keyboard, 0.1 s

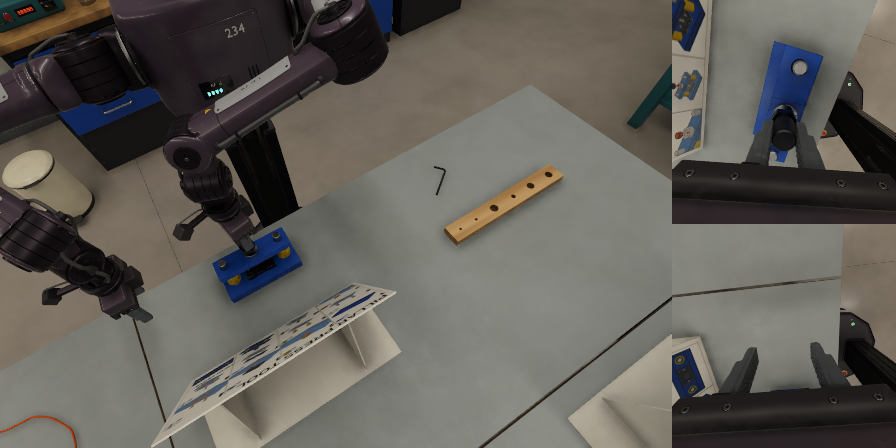R -479 733 279, 0 100 0, -50 0 86, 60. L -263 699 403, 0 100 0, -66 0 75, 25. Base. Camera 856, -7 85 53, 100 9 0

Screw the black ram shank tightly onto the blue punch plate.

L> f1 w1 x24
